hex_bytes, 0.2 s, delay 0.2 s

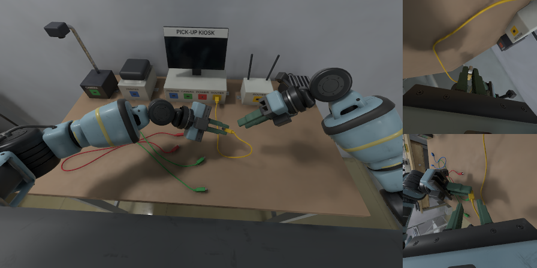R 132 372 299, -71 70 4, 67 66 34, 32. L 73 420 313, 90 44 4, 30 -66 69, 11. Base. Head 3 55. Camera 516, 0 82 57, 100 0 0

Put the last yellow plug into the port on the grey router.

7F781D894800800800C27800800800800800800FFF800800800800800
